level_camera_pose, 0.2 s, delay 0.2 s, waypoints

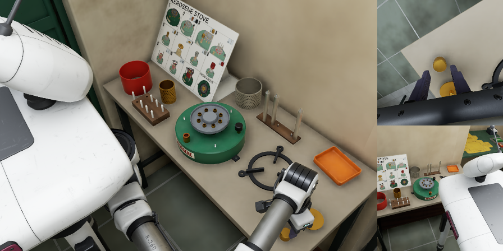R 200 912 455, 0 100 0, -38 0 93, 41. Base. Camera 1773, -6 73 68, 100 8 0
R550728364500600500462500593041 B500500500

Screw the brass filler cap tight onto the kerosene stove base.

R550733364
